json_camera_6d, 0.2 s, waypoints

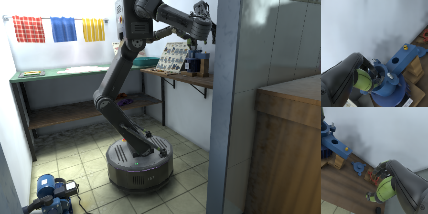R 322 -424 1263, 3 95 32, 86 -19 47, 56, tips 15 11 124, 21 82 126, 4 83 126, -13 83 122, -28 85 109. L 269 -461 1555, 25 92 31, -95 29 -10, 4, tips 15 -31 124, 16 -56 125, 7 -44 65, -10 -43 58, -21 -41 52. Base. Camera 1027, -3 -95 -32
{"right": {"position": [0.322, -0.424, 1.263], "rotation": [-0.505, -0.263, 0.822, 0.862, -0.188, 0.470], "gripper": 0.056, "thumb": [0.015, 0.011, 0.124], "index": [0.021, 0.082, 0.126], "middle": [0.004, 0.083, 0.126], "ring": [-0.013, 0.083, 0.122], "little": [-0.028, 0.085, 0.109]}, "left": {"position": [0.269, -0.461, 1.555], "rotation": [0.183, 0.266, -0.947, -0.950, 0.294, -0.101], "gripper": 0.004, "thumb": [0.015, -0.031, 0.124], "index": [0.016, -0.056, 0.125], "middle": [0.007, -0.044, 0.065], "ring": [-0.010, -0.043, 0.058], "little": [-0.021, -0.041, 0.052]}, "base": [0.000, 0.000, 0.000]}

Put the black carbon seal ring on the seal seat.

{"right": {"position": [0.322, -0.424, 1.263], "rotation": [-0.505, -0.262, 0.822, 0.862, -0.189, 0.470], "gripper": 0.056, "thumb": [0.015, 0.012, 0.124], "index": [0.021, 0.082, 0.126], "middle": [0.004, 0.082, 0.126], "ring": [-0.013, 0.083, 0.122], "little": [-0.028, 0.086, 0.110]}, "left": {"position": [0.269, -0.462, 1.555], "rotation": [0.183, 0.266, -0.947, -0.951, 0.294, -0.101], "gripper": 0.004, "thumb": [0.015, -0.030, 0.124], "index": [0.016, -0.057, 0.125], "middle": [0.007, -0.044, 0.064], "ring": [-0.011, -0.042, 0.058], "little": [-0.021, -0.042, 0.052]}, "base": [0.000, 0.000, 0.000]}
